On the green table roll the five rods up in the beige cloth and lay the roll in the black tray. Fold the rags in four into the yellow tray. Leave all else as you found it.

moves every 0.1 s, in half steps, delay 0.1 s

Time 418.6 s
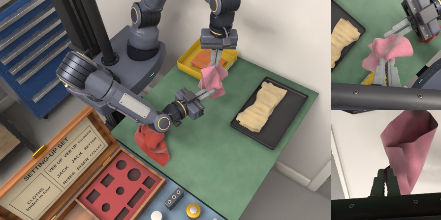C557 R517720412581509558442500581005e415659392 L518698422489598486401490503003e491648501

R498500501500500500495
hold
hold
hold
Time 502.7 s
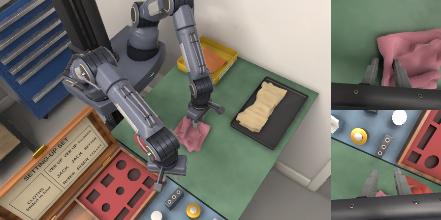C557 R477733336500600500401500515030e430663398 L503775409493599492438489422032e490666471

hold
hold
L501502506500500500506
hold
hold
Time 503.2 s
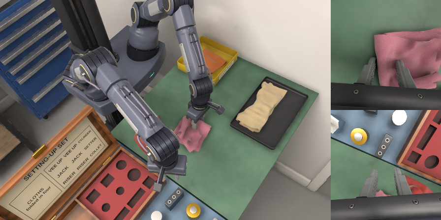C557 R477733336500600500401500515030e430662398 L503775408493599491438489422038e490665471

hold
L501504506502500499507
hold
hold
L502504508500500500500
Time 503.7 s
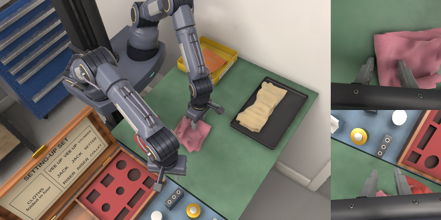C557 R477733336500600500401500515030e430662398 L502775408493599492438489422044e489665471

L502504508500500500507
hold
hold
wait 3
L503504505503500498500
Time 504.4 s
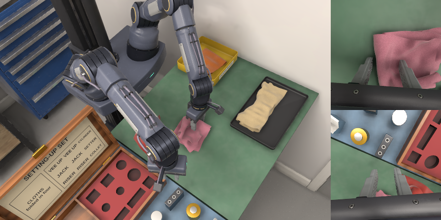C557 R477733336500600500401500515030e430662398 L502775408493599491438489422049e489665471

L500504504505500497496
L499504503
L498504501500500500491
L497502499
